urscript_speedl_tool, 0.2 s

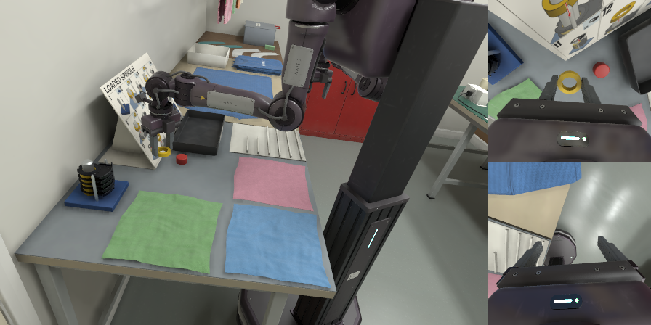R 377 458 1311, 0 100 0, 91 0 42, 110. L -197 518 821, 0 100 0, 63 0 77, 46. Base. Camera 606, 7 55 84, 99 -12 0

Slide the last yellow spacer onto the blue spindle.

speedl(in_tool([0.000, 0.000, 0.000, 0.00, 0.00, 0.00]), a=5) # right
rq_move(0) # right
speedl(in_tool([-0.026, -0.231, -0.031, -0.02, 0.00, -0.63]), a=5) # left
rq_move(172) # left
set_base([0.000, 0.000, 0.00])
